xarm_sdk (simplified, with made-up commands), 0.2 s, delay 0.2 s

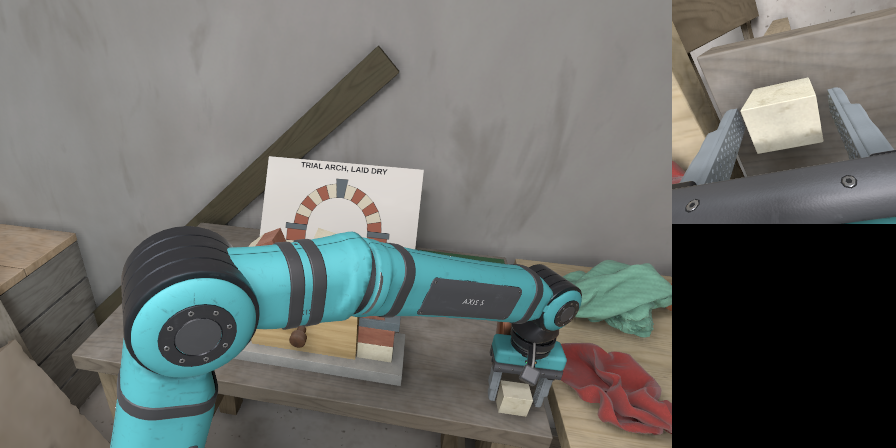R 297 -643 36, 0 0 -100, 23 97 0, 70. Base. Camera -253 -265 696, 88 -7 -48, -7 -100 2
arm.set_servo_cartesian([296.7, -643.5, 36.5, 180.0, -0.1, 166.7])
arm.set_gripper_position(538)
base.move(0.0, 0.0, 0.0)

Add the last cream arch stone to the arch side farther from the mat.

arm.set_servo_cartesian([297.0, -643.6, 37.9, 180.0, -0.1, 166.7])
arm.set_gripper_position(314)
